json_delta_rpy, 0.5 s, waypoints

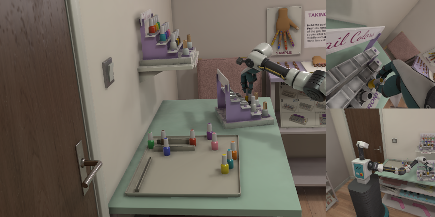R 446 -773 128, 0 0 -100, 47 -88 0, 11, tips 15 33 124, 24 59 125, 6 58 125, -10 43 56, -22 41 51. Base. Camera 474 1148 691, 19 -93 -31, -98 -17 -8

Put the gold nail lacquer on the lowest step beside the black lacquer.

{"arm": {"position": {"x": 0.4, "y": -0.6, "z": -11.1}, "grip": 0.00, "thumb": {"thumb_x": 1.1, "thumb_y": 7.5, "thumb_z": -2.0}, "index": {"index_x": -1.1, "index_y": -5.3, "index_z": -1.8}, "middle": {"middle_x": -0.1, "middle_y": -3.1, "middle_z": -1.2}, "ring": {"ring_x": -0.1, "ring_y": 0.3, "ring_z": -0.1}, "little": {"little_x": 0.5, "little_y": 0.0, "little_z": 0.4}}}
